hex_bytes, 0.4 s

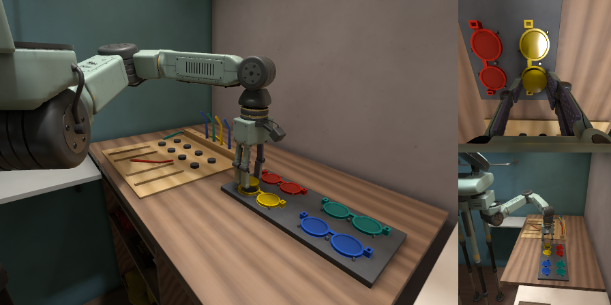R 61 276 538, 0 100 0, -76 0 -65, 45. Base. Camera 1135, 1 37 93, 100 -3 0

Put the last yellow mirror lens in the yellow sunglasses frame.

7EA7F18BE800800800AC6800800800
